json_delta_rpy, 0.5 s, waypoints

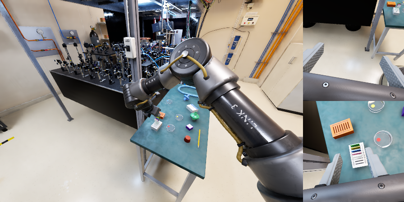R 621 -108 144, 45 -41 -79, -68 -73 0, 46. L 305 553 347, 71 -44 -55, -62 -77 -18, 110. Base. Head -8 34. Camera 138 -12 576, 82 -12 -56, -15 -99 0

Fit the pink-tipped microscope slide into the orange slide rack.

{"right": {"position": {"x": 6.3, "y": -5.6, "z": -17.3}, "rotation": {"roll": -0.4, "pitch": -0.2, "yaw": -0.4}}, "left": {"position": {"x": -0.1, "y": -0.8, "z": 0.5}}, "base": {"forward": 0.1, "left": 0.0, "turn_left": 0.0}}
